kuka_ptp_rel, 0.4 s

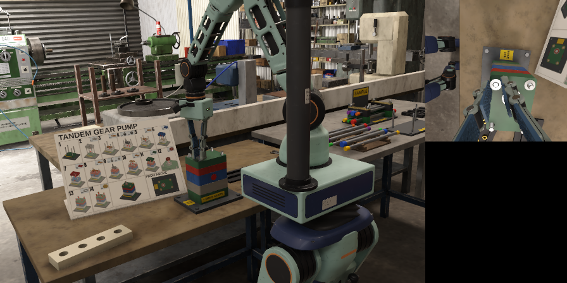R joints -42 18 -30 123 14 41 72, 404 99 193, 0 0 -100, 94 34 0, 19. Torso joints 425. Base. Camera -723 800 608, 80 -54 -27, -57 -82 -5

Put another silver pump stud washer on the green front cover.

PTP_REL {A1 0.37, A2 0.73, A3 0.37, A4 0.23, A5 0.63, A6 -0.86, A7 -0.53}
GRIP(16.1)
